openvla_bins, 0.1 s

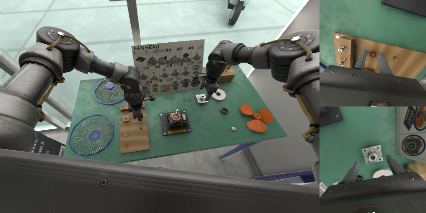R 266 -78 782, 0 53 85, -15 -84 52, 78. L -116 55 753, 0 53 85, 15 84 -53, 34. Camera 695, 0 -53 -85

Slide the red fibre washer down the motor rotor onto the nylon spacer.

128 128 128 128 128 128 180 128 128 128 128 128 128 78
